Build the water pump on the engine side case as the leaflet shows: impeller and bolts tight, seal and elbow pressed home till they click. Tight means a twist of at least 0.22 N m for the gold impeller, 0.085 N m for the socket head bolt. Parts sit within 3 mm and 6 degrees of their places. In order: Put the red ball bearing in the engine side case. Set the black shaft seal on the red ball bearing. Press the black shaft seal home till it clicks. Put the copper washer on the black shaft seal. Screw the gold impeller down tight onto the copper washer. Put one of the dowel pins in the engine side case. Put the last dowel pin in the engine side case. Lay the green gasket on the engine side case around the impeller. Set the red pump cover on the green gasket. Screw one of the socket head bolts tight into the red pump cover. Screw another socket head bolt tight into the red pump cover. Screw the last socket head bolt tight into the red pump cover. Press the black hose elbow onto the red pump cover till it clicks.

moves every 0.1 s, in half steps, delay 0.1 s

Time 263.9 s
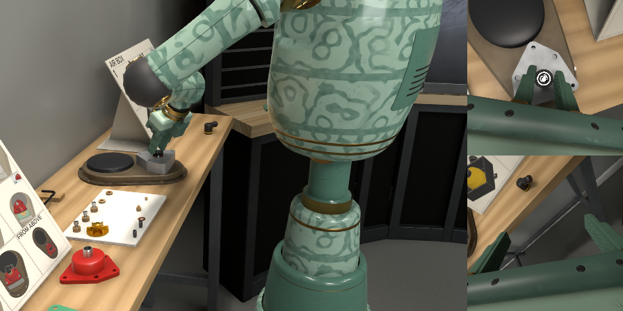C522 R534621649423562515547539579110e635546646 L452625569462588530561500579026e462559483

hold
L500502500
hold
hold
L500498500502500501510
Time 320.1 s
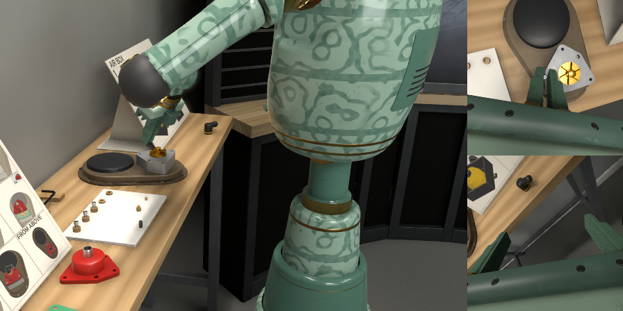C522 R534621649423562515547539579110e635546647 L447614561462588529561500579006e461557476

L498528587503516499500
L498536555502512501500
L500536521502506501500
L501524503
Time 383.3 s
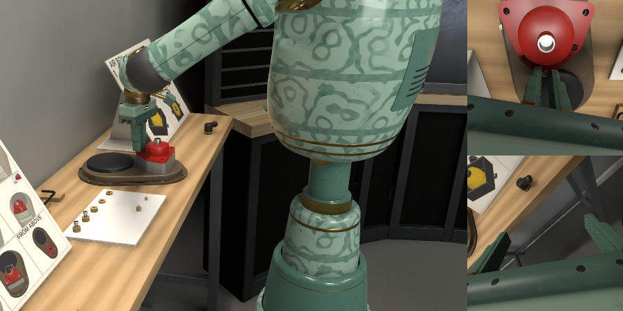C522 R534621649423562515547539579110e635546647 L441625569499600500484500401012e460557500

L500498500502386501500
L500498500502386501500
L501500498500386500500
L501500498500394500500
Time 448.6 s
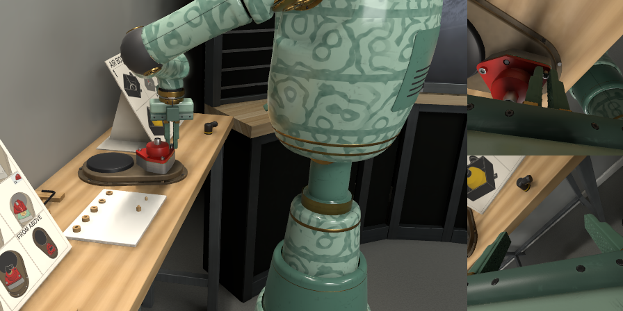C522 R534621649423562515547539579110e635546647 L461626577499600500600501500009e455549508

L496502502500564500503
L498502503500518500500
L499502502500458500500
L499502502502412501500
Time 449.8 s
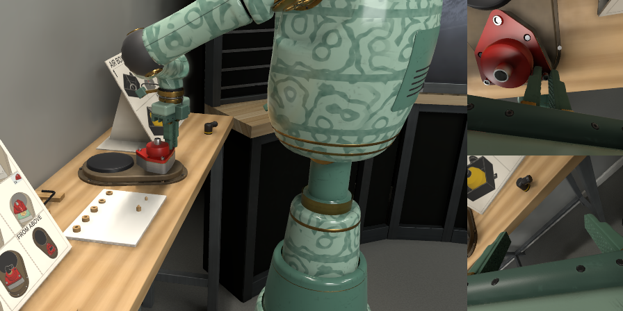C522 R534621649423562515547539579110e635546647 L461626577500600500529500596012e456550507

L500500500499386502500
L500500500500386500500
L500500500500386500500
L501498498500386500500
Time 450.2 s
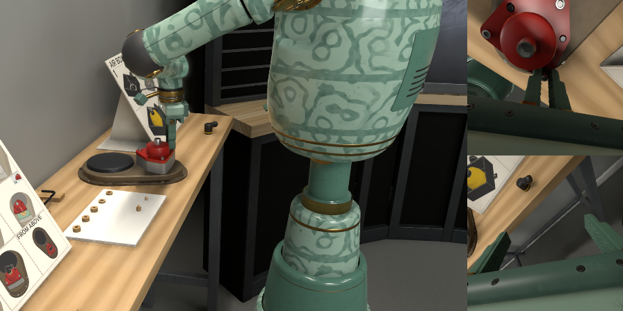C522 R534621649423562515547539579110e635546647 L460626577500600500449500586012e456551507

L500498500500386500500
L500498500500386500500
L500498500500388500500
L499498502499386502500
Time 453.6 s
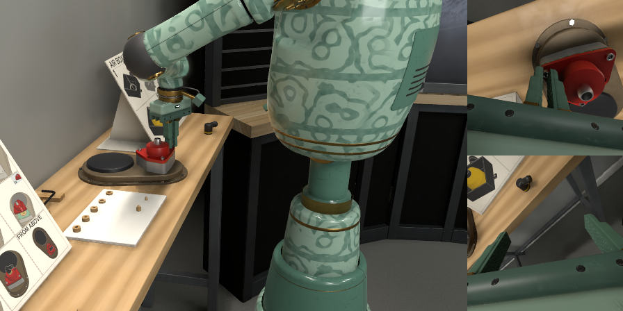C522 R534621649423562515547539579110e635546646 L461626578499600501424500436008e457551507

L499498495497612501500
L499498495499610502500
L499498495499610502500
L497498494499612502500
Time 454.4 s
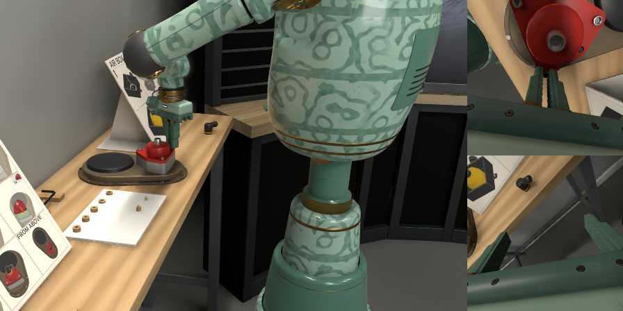C522 R534621649423562515547539579110e635546646 L462626578500600501440499580008e456550507

L493498496499610502500
L493498496499610502500
L492498498501612503500
L492498498501610503500
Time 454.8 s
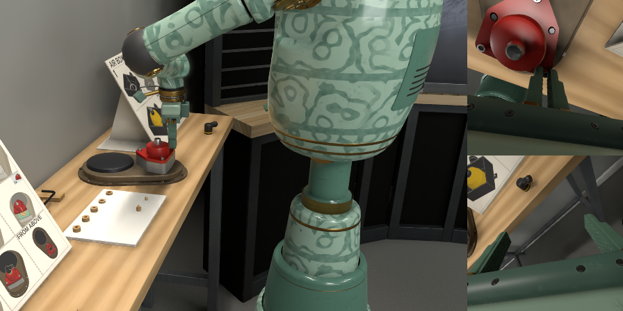C522 R534621649423562515547539579110e635546646 L462626577500600500515500599008e456550508

L492498498501612503500
L493498500502610501500
L493498500500610500500
L495498501502612501500
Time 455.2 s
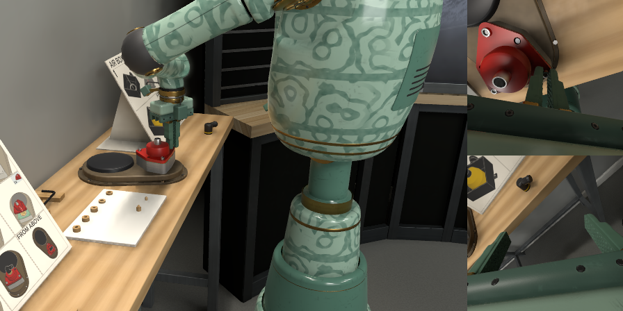C522 R534621649423562515547539579110e635546646 L461626577500600500582500557008e456549508

L495498501502612501500
L496498502502612501500
L496498502502602501510
L496498502502566501504
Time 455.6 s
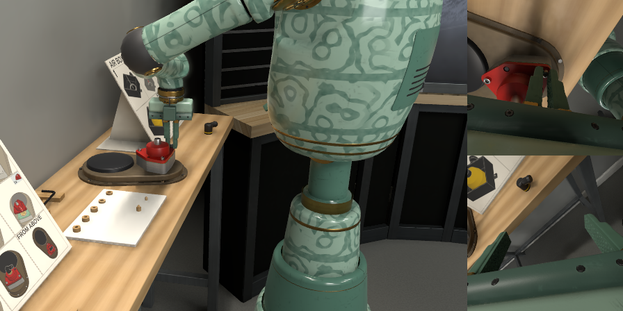C522 R534621649423562515547539579110e635546646 L461626577500600500598500480008e456549508

L499498502500518500500
L500500500500458500500
L500500500500412500500
L500500500500390500500
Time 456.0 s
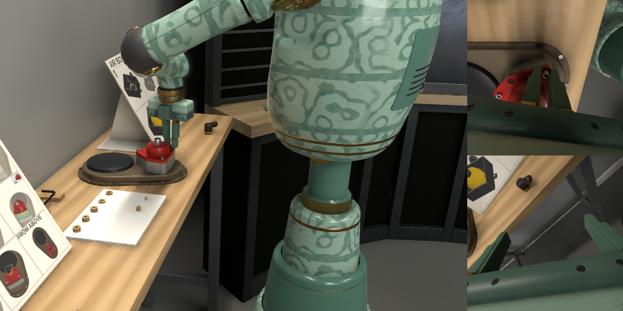C522 R534621649423562515547539579110e635546646 L461626577500600500598500482012e456549508

L500500500500386500500
L500500500499384502500
L498500499499386502500
L498498499502386501500
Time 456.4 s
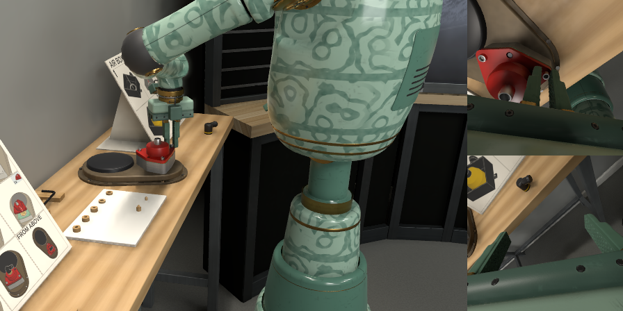C522 R534621649423562515547539579110e635546646 L461626577500600500580500560012e456550508

L501500498502386501500
L501500498500386500500e496496502
L500500500500386500500
L500498500500386500500
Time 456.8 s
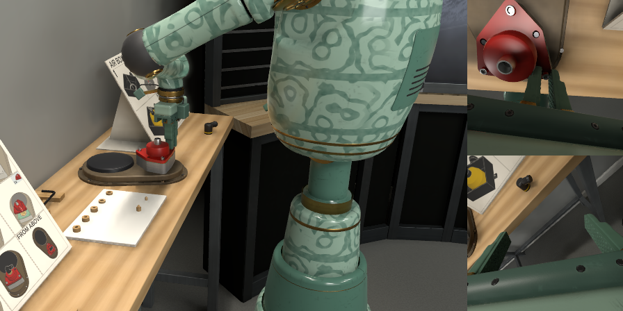C522 R534621649423562515547539579110e635546647 L461626577500600501510499599012e456549507

L500498500500386500500
L501498498500388500500
L501500498500386500500
L500500500500386500500
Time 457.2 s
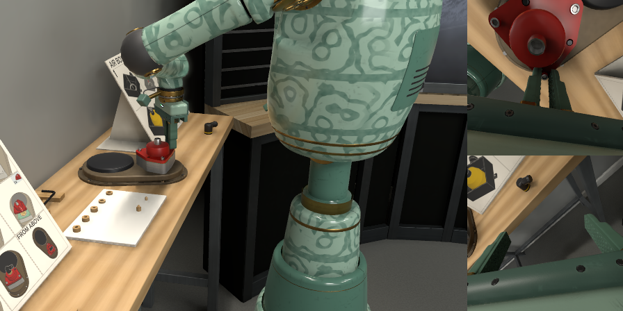C522 R534621649423562515547539579110e635546647 L461625577499600501434499575012e456550507

L500500500500386500500
L500500500500386500500
L500498500500386500500
L500498500500384500500
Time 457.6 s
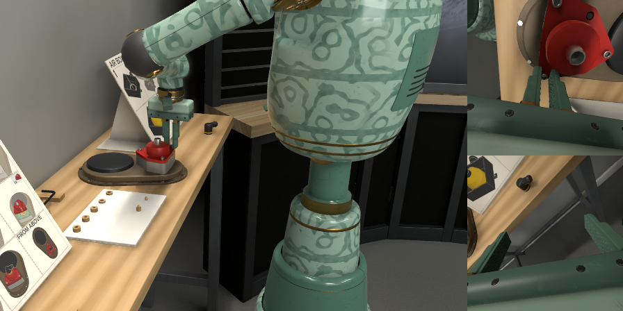C522 R534621649423562515547539579110e635546647 L461626577499600500400499502012e456551507

L500498500500386500500
L500500500500386500500
L499500502500388500500
L498500499500386500500
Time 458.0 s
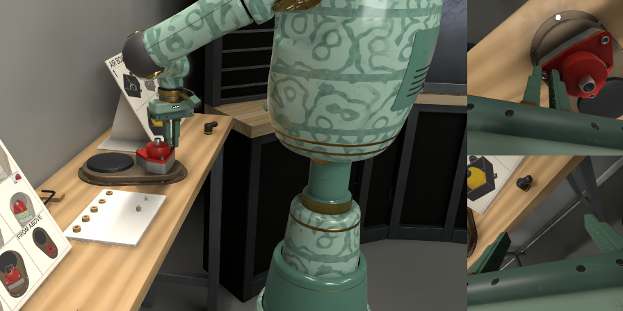C522 R534621649423562515547539579110e635546647 L461626577499600500431500427012e457551507

L501500498500386500500
L501500498500386500500
L500498500502386501500
L500498500502386501500
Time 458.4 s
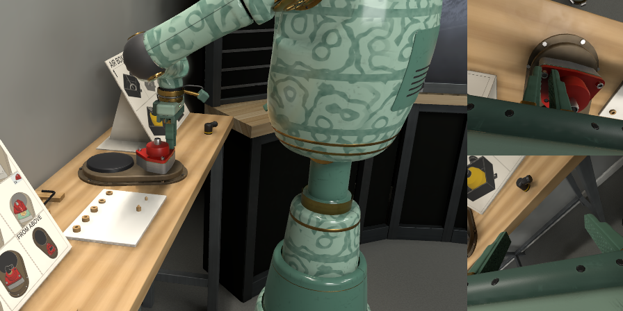C522 R534621649423562515547539579110e635546647 L461626577500600500507500400012e457552507

L500500500500394500500
L501500498500432500500
L501500498500474500500
hold
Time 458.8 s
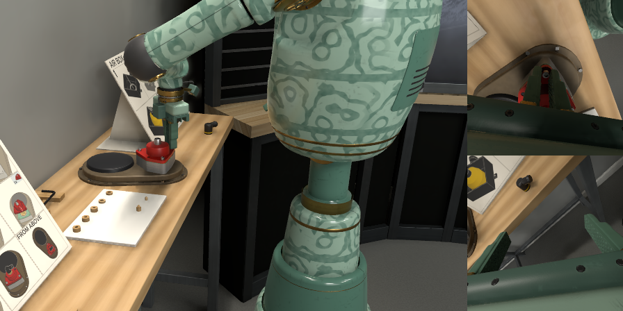C522 R534621649423562515547539579110e635546647 L461626577499600500563501422012e457552507

L502498501500500500500
L502498501
hold
L500500500500500500488
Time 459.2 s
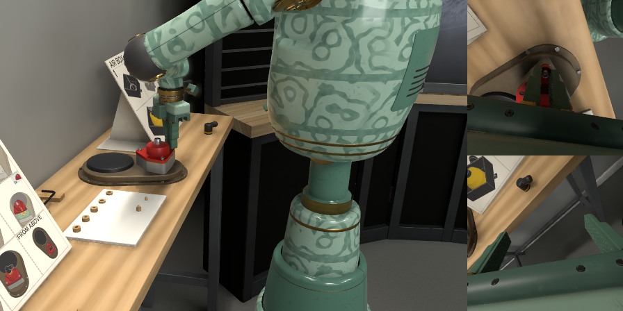C522 R534621649423562515547539579110e635546647 L461625577499600500563500423012e457552507

hold
hold
hold
hold
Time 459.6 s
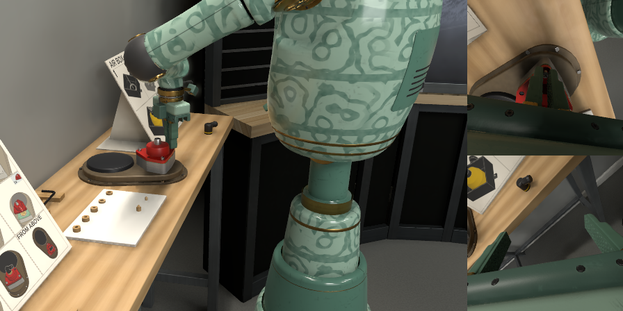C522 R534621649423562515547539579110e635546647 L461625577500600500564500423008e457552507

hold
L500500500500546500500
L500500500500592500500
L500500500500614500500
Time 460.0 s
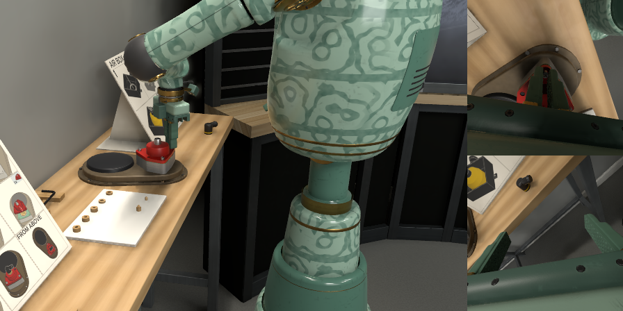C522 R534621649423562515547539579110e635546647 L461625577499600500545500411008e457552507

L500500500500614500500
L501500498500612500500
L501500498500614500500
L499500497498616499500
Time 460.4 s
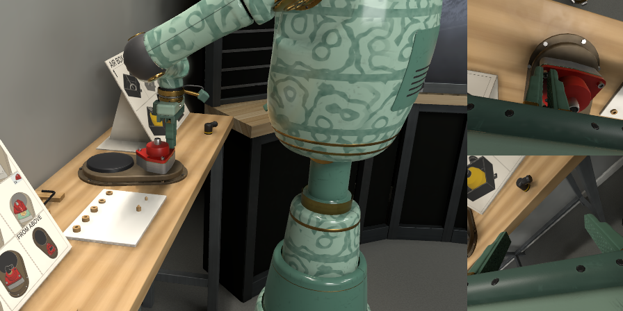C522 R534621649423562515547539579110e635546647 L461626577499600501466500406008e457552507

L499500497498614499500
L499500497500614500500
L500500496500614500500
L499500495499614502500
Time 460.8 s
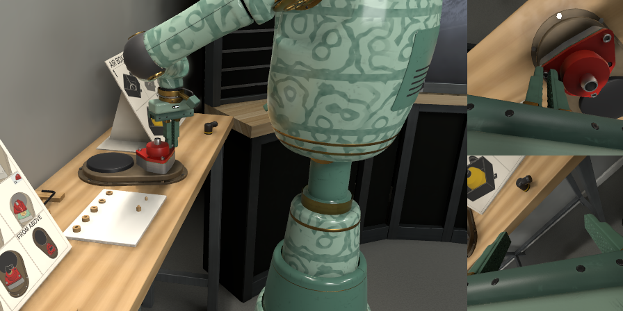C522 R534621649423562515547539579110e635546647 L461626578500600501407500462008e457551507

L499500495497614501500e495490504
L498500496497614501500
L496500495499614502500
L496500495500614500500
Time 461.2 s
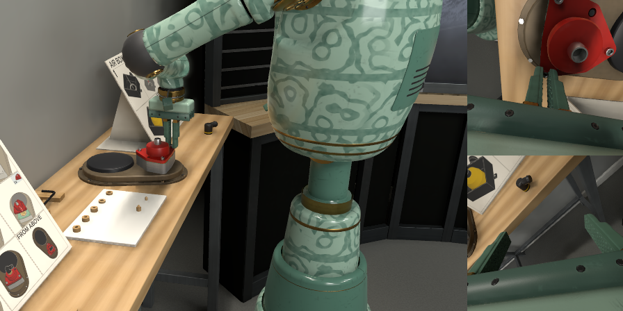C522 R534621649423562515547539579110e635546647 L461626578500600501409500542008e456550508

L496500495499614502500
L496500495499614502500
L495500497499614502500
L495500497499616502500
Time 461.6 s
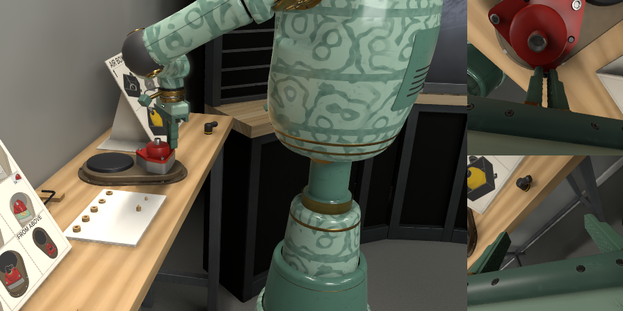C522 R534621649423562515547539579110e635546647 L462626577500600501470500595008e456550508

L495500497499616502500
L494500499499614502500
L494500499500614500500
L494500499502614501500
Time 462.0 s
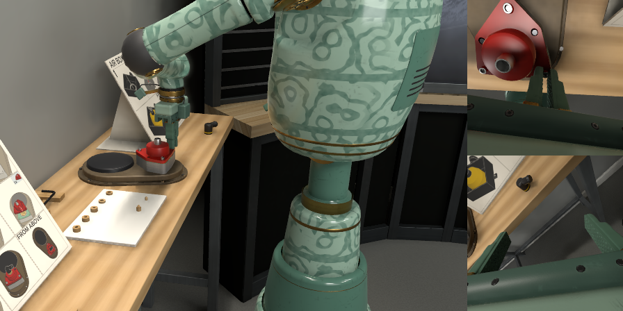C522 R534621649423562515547539579110e635546647 L461626577500600500550500587008e456550508

L494500499502614501500
L496500500502614501500
L496500500499614502500
L496500500500614500500
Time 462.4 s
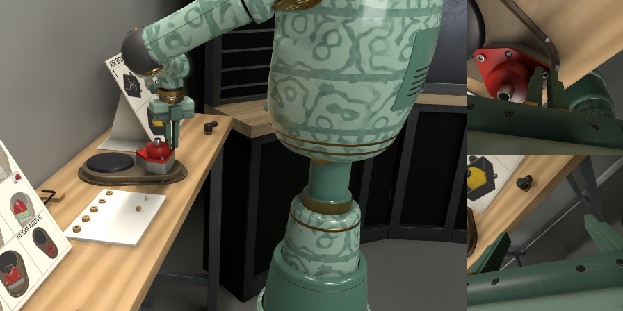C522 R534621649423562515547539579110e635546647 L461626577500600500598500521008e456549508

L497500501500604500510
L497500501500568500504
L499500502500518500500
L500498500502458501500
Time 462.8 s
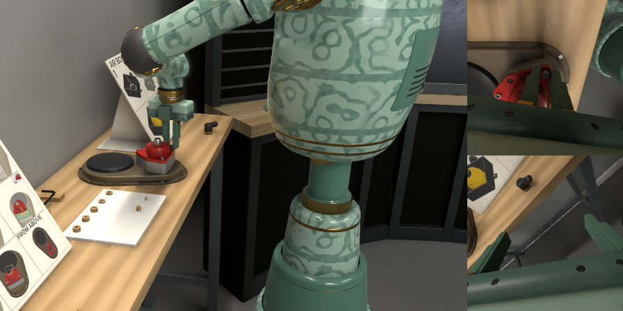C522 R534621649423562515547539579110e635546647 L461626577500600500592500462012e456549508

L500498500502412501500
L500498500500390500500e497496501
L500500500500384500500
L500500500500384500500
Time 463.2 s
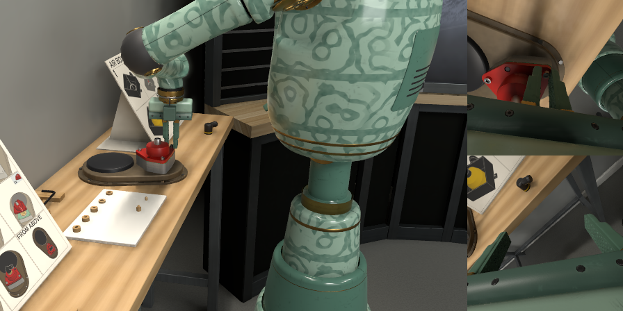C522 R534621649423562515547539579110e635546647 L461626577500600500597500523012e455549508

L498500499500386500500
L498498499500386500500
L500498500499386502500
L500500500499386502500
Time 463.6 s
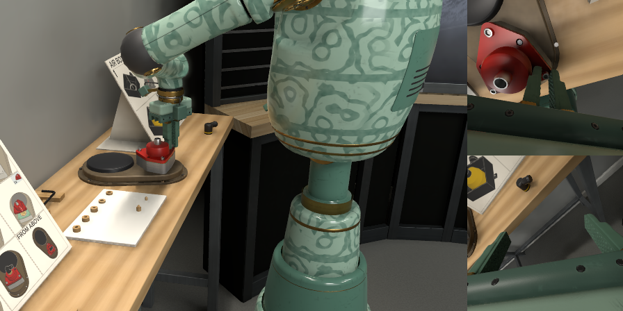C522 R534621649423562515547539579110e635546647 L461626577500600500549500587012e456549508

L500500500500386500500
L501500498500384500500
L501500498500386500500
L501500498500386500500
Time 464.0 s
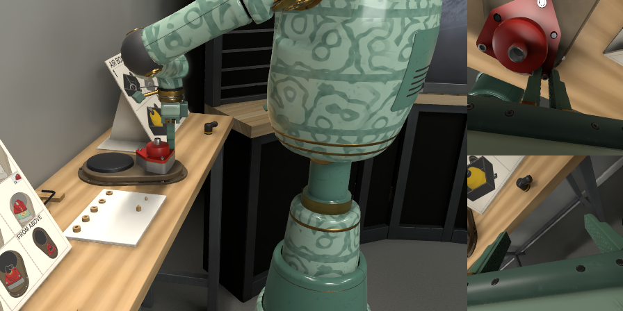C522 R534621649423562515547539579110e635546647 L461626577500600500469500595012e456550507

L500500500500386500500
L500500500499386502500
L500498500499386502500
L500498500500386500500
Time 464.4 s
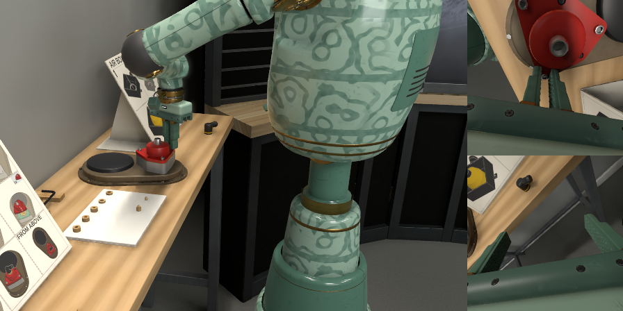C522 R534621649423562515547539579110e635546647 L461626577499600500409499541012e456551507

L500498500500386500500
L500500500500386500500
L500500500502388501500
L500500500502386501500
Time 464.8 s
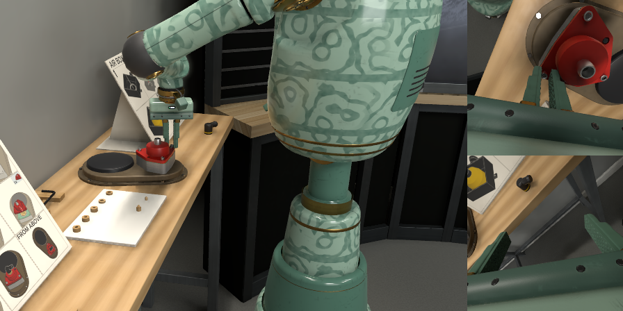C522 R534621649423562515547539579110e635546647 L461626577500600500408500461012e456551507

L500500500500386500500
L500500500500386500500
L500500500500386500500
L501498498500386500500
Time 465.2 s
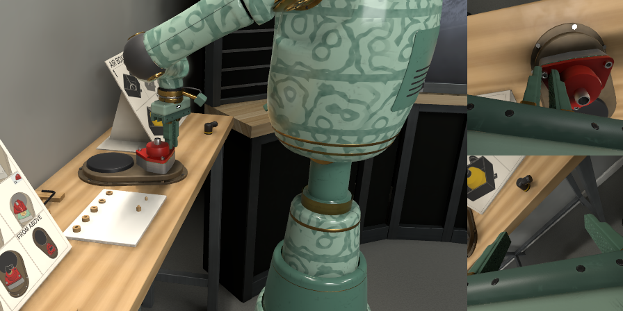C522 R534621649423562515547539579110e635546647 L461626577499600500466500406012e457552507

L501498498500386500500
L500500500500384500500
L500500500502392501500
L500500500502434501500
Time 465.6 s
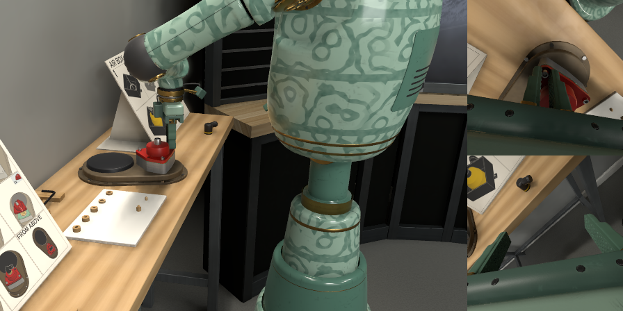C522 R534621649423562515547539579110e635546647 L461626577500600500547500412012e457553507

L501498498500474500500
hold
L500498500500500500488
hold
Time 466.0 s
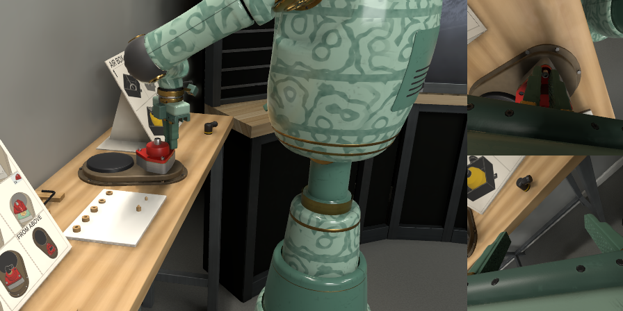C522 R534621649423562515547539579110e635546647 L461626577500600500564500423011e457553507

L500500500
hold
hold
hold
L500500500500546500500
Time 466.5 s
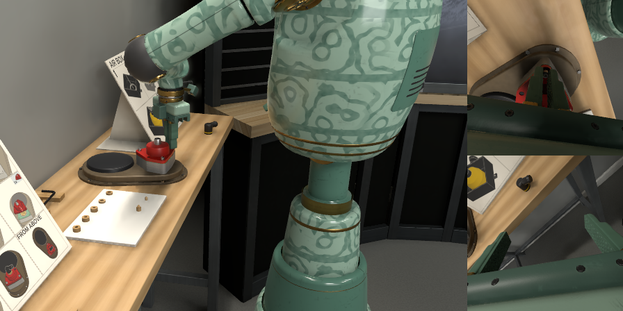C522 R534621649423562515547539579110e635546647 L461626577500600500563500423008e457553507

L500500500500592500500
L500500500500612500500
L500500500500614500500
L501500498500614500500e496490502
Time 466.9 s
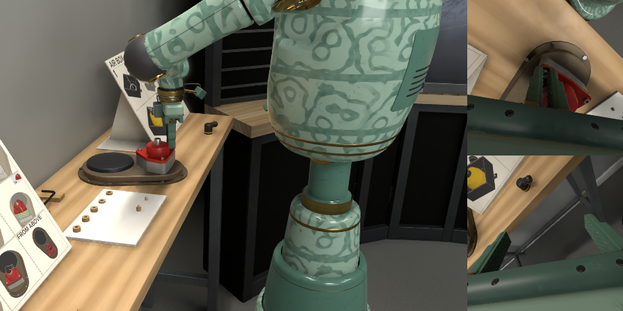C522 R534621649423562515547539579110e635546647 L461626577499600500506500400008e457552507

L501500498500614500500
L499500497498612499500
L500500496498614499500
L500500496500614500500
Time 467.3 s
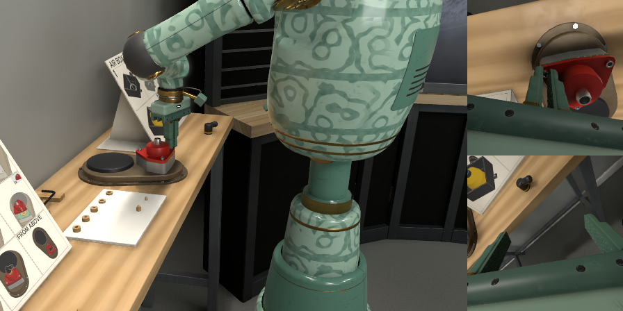C522 R534621649423562515547539579110e635546646 L461626578500600500431500428008e457551507

L500500496500614500500
L499500495499614502500
L499500495497616501500
L497500494497614501500
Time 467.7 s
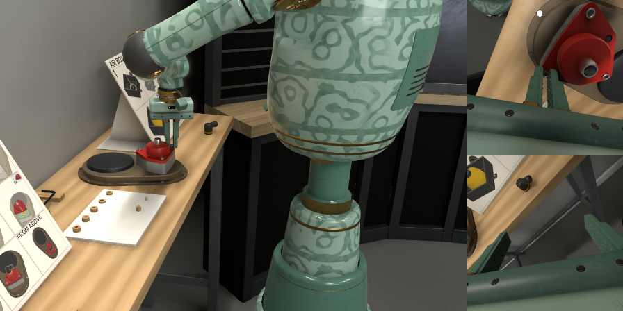C522 R534621649423562515547539579110e635546646 L461626578500600501400500502008e456551507

L496500495499614502500
L496500495499614502500
L496500495499614502500
L496500495499614502500
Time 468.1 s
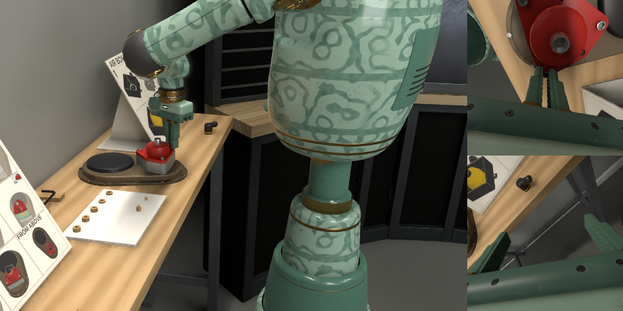C522 R534621649423562515547539579110e635546646 L461626578500600501434500575008e456550508

L493500496499614502500
L493500496499614502500
L493500496499614502500
L494500499499614502500
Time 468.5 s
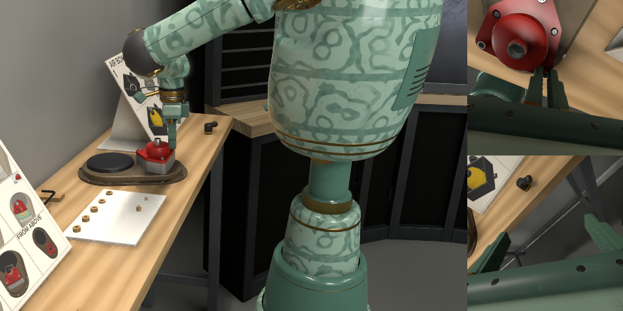C522 R534621649423562515547539579110e635546646 L462626577500600500511500599008e456550508

L494500499500614500500
L494500499502614501500
L494500499502614501500
L496500500501612503500
